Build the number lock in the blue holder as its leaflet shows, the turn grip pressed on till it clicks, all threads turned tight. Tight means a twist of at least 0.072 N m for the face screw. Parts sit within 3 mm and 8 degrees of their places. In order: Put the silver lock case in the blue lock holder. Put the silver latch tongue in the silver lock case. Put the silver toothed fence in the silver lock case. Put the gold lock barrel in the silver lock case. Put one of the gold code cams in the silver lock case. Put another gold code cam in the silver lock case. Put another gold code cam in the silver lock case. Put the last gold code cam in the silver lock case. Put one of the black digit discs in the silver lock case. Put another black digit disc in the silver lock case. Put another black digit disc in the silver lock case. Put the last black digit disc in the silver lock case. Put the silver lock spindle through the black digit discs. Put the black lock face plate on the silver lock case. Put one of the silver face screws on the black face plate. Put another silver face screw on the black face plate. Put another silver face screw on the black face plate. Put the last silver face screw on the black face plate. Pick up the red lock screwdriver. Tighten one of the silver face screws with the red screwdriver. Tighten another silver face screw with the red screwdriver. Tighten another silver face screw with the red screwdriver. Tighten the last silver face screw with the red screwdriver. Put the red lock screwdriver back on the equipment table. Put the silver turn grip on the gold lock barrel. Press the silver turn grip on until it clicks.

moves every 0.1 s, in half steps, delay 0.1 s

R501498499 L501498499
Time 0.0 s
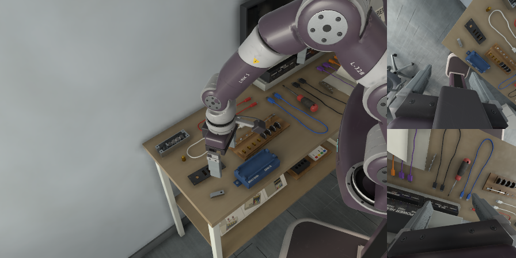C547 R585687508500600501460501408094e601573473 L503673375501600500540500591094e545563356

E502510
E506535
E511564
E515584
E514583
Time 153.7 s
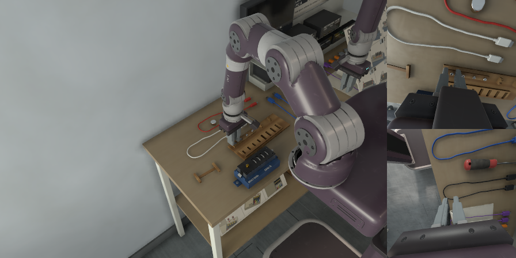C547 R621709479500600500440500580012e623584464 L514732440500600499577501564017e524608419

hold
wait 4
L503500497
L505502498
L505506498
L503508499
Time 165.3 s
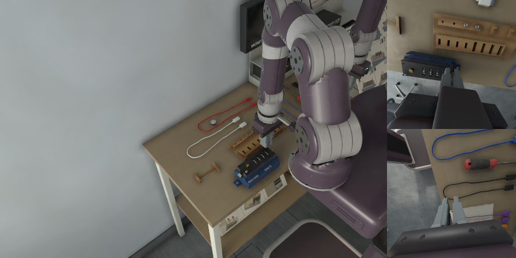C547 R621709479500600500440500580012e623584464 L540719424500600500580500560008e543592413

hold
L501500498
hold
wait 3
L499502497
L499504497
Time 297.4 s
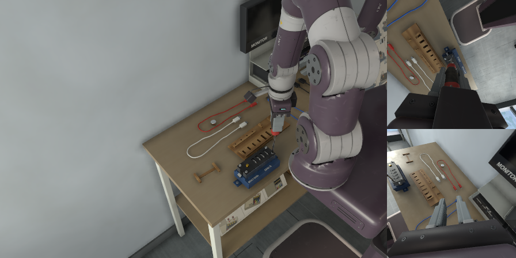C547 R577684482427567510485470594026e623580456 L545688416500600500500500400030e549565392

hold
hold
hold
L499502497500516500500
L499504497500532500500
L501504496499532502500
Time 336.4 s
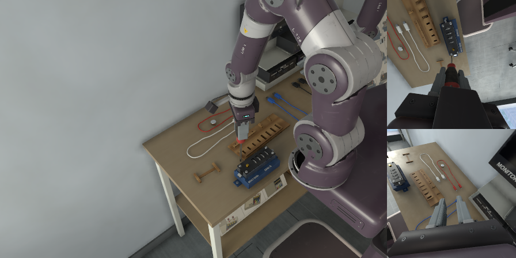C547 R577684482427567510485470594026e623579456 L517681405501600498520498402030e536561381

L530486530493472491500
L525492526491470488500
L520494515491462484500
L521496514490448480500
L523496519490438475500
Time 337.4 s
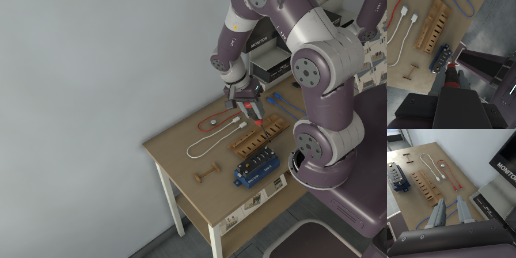C547 R576684481427567509484470594029e623579456 L531677419540592500582464456030e530565389

R461480442500472500500 L535494546509432469500
R448474425500464500500 L535494551512430470500
R442472412500458500500 L533492552514430471500
R445472415499460502500 L528492546515438476500
R456476427499464502500 L523492538515448480500
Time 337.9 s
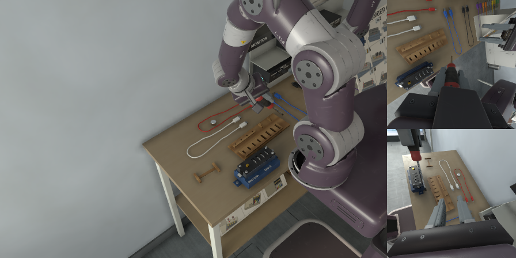C547 R565679465427568490460470587029e616575450 L539676432552578536582443506030e528568388

R469482449499474502500 L516494527513462488500
R480488466499482502500 L509496516509474493500
R490492481 L506498506506486496500
R495496490500496500500 L504498501503494499500
R499498496500498500500
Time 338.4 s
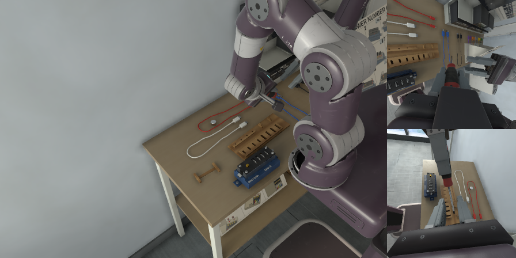C547 R557675453431568475443470577029e610572446 L543675439544568559570433525030e531570387

hold
R501498498
hold
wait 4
R496506494
R486514491
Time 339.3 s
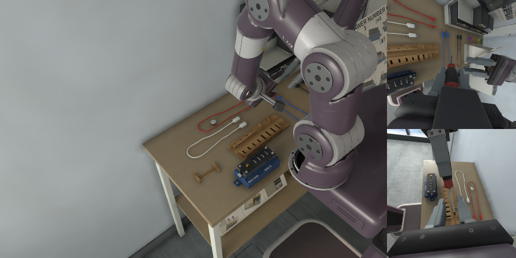C547 R557675452431568475443470576029e610572446 L543675439544568559570433525030e531570387

R475526487
R467534484
R467532484
R475526487
R486514491
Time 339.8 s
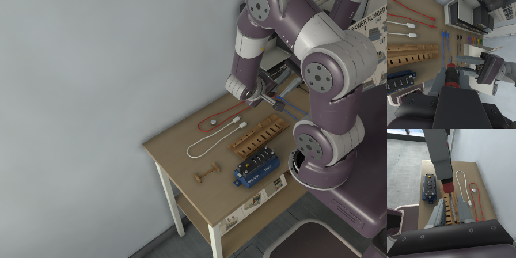C547 R550682449431568474442470576029e603578447 L543675439544568559570433525030e531570387

R496506494
L503498499
hold
hold
R500498500500500500471
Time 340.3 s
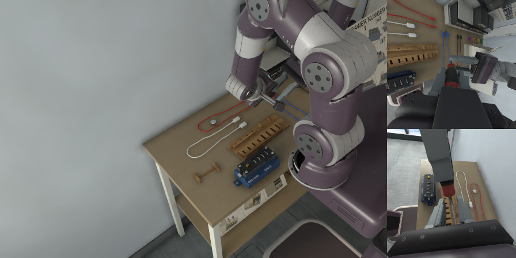C547 R548684448431568475443470576029e601580447 L543675439544568559570433525030e531570387

hold
hold
hold
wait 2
L501498498501500498522
hold
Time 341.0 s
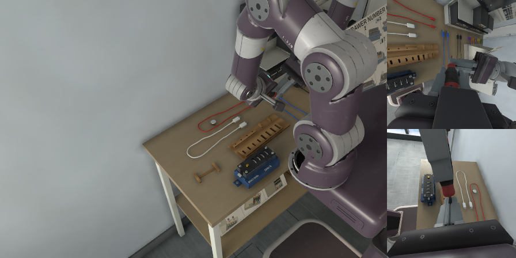C547 R547684449431568474443470576005e601580447 L543675439544568559570433525030e531570387

L501498498500500500500
hold
L499496496
L497490490
L490480481
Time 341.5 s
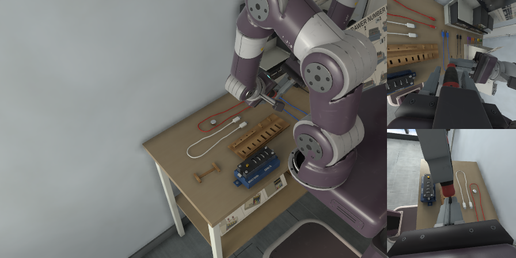C547 R547684449431568475443470576005e601580447 L543675439544568559569433525052e531570387

L481468470
L475460464
L473458461
R504500501501498498500 L478470467497500503500
R509506510501492496500 L481490476492502506500
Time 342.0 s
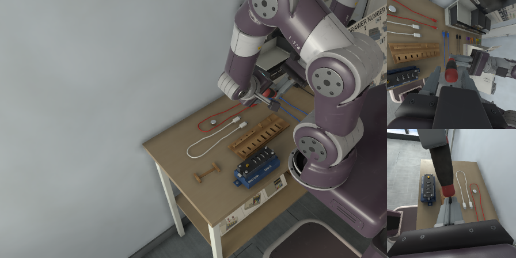C547 R547684449431568474443470576005e601580447 L537666432544567559569433525052e531564378

R520514522503480491500 L474508478485504512500
R531524538506468483500 L457520470476506521500
R543534558510458476500 L439528455464508530500
R555544572516448472500 L423534441454510539500
R560548583523440472500 L414534436451512544500
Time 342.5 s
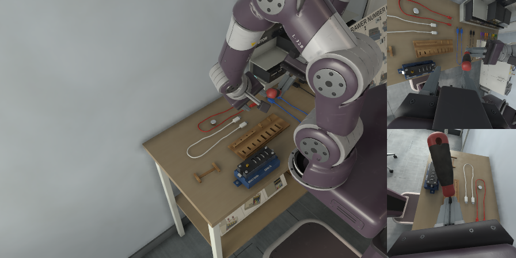C547 R553689457446576464424474560005e600582456 L527669423536582545579448532052e532560375

R562550590526438473500 L412532437452512545500
R563550592530438475500 L420526444458510540500
R562548594533438478500 L437520455465508532500
R559546593536440483500 L458512468475504523500
R552542586534444489500 L477506481486502514500
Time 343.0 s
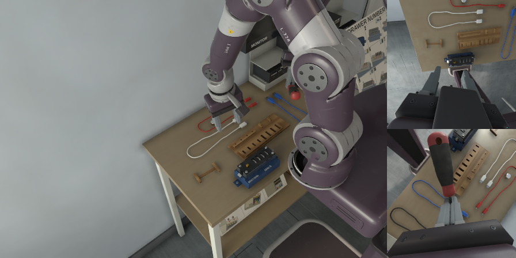C547 R569703481486593466401487504005e597592468 L507676409507600507593491535052e529559380

R543534572530452494500 L491502490493502508500
R530524553525460496500 L498500495
R521516537522466497500
R514512526520468498500
R513520524517474500500
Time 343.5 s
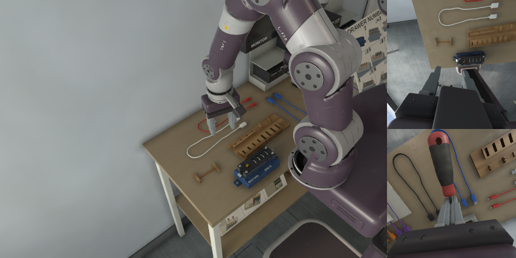C547 R579711499502599487408497462005e597598471 L504677406501600500594499534052e529560381

R516536527
R517556525504496501500
R511574517
R504574506
R503558499
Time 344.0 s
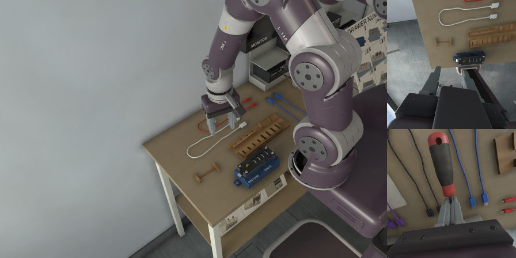C547 R582724505503600495413500451005e598608475 L503677406500600500594500534052e529560381

R501536496
R501518496500500500500
hold
hold
R501498498
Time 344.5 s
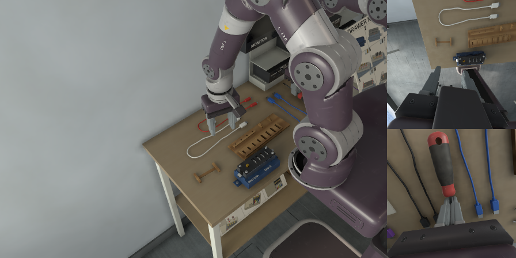C547 R582733506503600495413500451005e597616477 L503677406500600500594500534052e529560381

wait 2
R501500498
R501502498
R501504498
R501506498
R501506498
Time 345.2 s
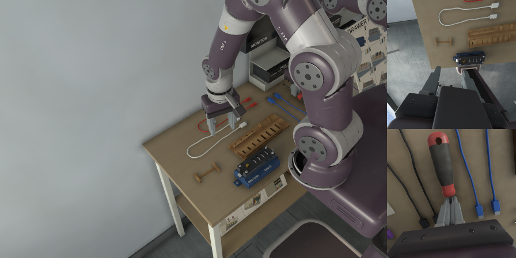C547 R582734505503600495413500451005e597617477 L503677406500600500594500534052e529560381

R501504498
R501504498
R501506498
R501504498
R501498498
